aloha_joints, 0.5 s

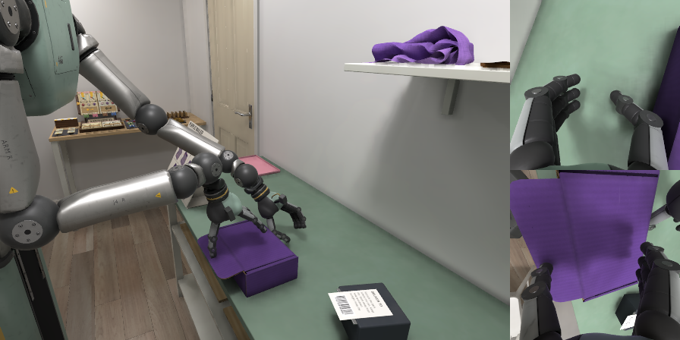R joints -3 5 -14 104 -20 -80 24, 493 -127 108, 31 7 -95, 93 18 32, 126, tips 0 -76 144, 23 74 146, 0 74 147, -23 74 147. L joints 36 0 -49 41 -14 -24 83, 694 -48 47, 56 -36 -75, -82 -41 -41, 46, tips 0 33 145, 23 -31 147, 0 -31 147, -23 -31 147. Torso joints 937. Base. Camera 338 -844 591, 26 90 -36, 96 -28 -1
[0.631, -0.008, -0.856, 0.711, -0.247, -0.413, 1.442, 0.37, 0.000, 0.033, 0.145, 0.023, -0.031, 0.147, 0.000, -0.031, 0.147, -0.023, -0.031, 0.147, -0.059, 0.090, -0.245, 1.815, -0.351, -1.394, 0.421, 1.00, 0.000, -0.076, 0.144, 0.023, 0.074, 0.146, 0.000, 0.074, 0.147, -0.023, 0.074, 0.147, 0.937, 0.000, 0.000, 0.000]

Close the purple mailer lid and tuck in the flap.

[0.620, -0.008, -0.860, 0.723, -0.236, -0.419, 1.440, 0.37, 0.000, 0.033, 0.145, 0.023, -0.031, 0.147, 0.000, -0.030, 0.147, -0.023, -0.031, 0.147, -0.081, 0.276, -0.440, 1.764, -0.180, -1.117, 0.505, 0.97, 0.000, -0.075, 0.145, 0.023, 0.074, 0.146, 0.000, 0.074, 0.147, -0.023, 0.074, 0.147, 0.937, 0.000, 0.000, 0.000]
